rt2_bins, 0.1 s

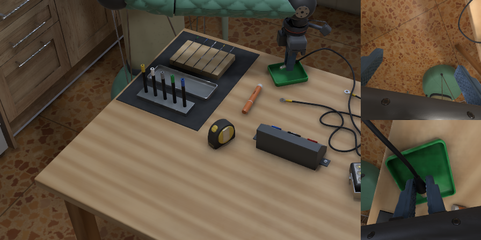R 797 183 40, -2 -8 -100, 97 -24 0, 16. L 776 478 252, 0 0 -100, 0 -100 0, 110. Camera 2012 -484 1154, -69 18 -70, 32 95 -7

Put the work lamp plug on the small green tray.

0 128 128 125 127 129 128 255 128 128 128 128 128 128 0
